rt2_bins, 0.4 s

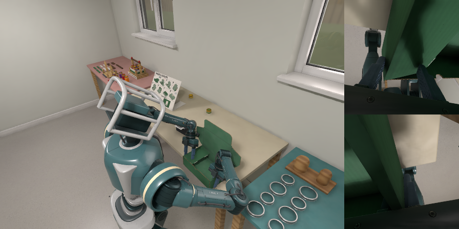R 410 -121 822, -33 -1 -94, 2 -100 0, 9. L 407 109 879, -38 -30 -87, 11 -95 28, 57. Base. Camera -149 -639 1829, 43 71 -55, 82 -56 -8

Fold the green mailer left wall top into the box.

0 128 128 128 128 128 128 253 128 131 111 178 131 107 167 128 128 128
